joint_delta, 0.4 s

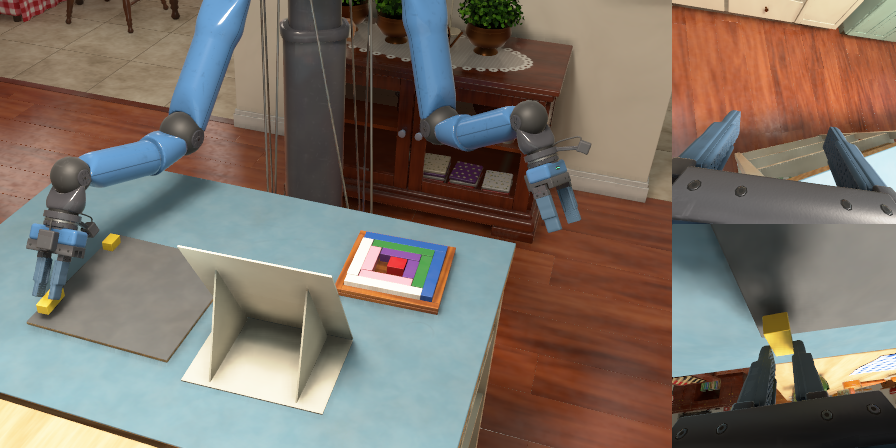R joints 42 30 76 11 -67 -18, 602 -630 57, 58 -27 -77, 43 90 0, 22. L joints 20 14 110 0 -84 -154, 599 402 106, 60 22 -77, 62 -74 27, 94. Torso joints 612. Base. Camera 1862 -331 1031, -81 16 -56, 18 98 2

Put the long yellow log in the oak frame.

R483450666538373473495 B500500500
